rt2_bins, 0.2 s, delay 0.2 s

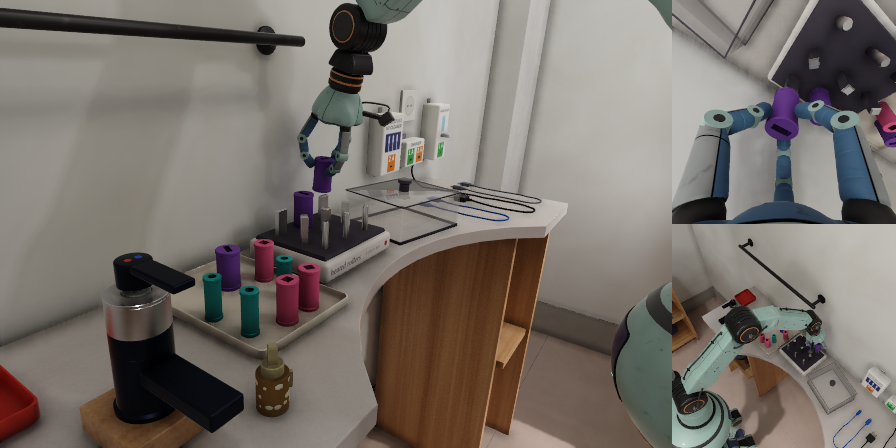R 619 2 156, 26 1 -97, -19 98 -4, 33, tips 0 -24 146, 19 11 146, -23 13 146. Base. Camera -18 639 350, 65 -69 -33, -72 -70 4

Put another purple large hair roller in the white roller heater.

0 126 128 126 126 133 130 223 128 128 128 128 128 128 128 128 128 128 128 128
